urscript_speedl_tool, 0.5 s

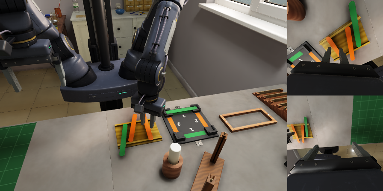R -292 282 414, 0 100 0, -97 0 -24, 110. L 18 488 459, 0 100 0, -90 0 43, 26. Base. Camera 547, 0 61 79, 100 -1 0

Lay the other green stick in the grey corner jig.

speedl(in_tool([0.000, 0.001, 0.000, 0.00, 0.00, 0.00]), a=5) # right
rq_move(0) # right
speedl(in_tool([0.165, 0.093, 0.007, 0.00, 0.00, -0.80]), a=5) # left
rq_move(195) # left
set_base([0.000, 0.000, 0.000])
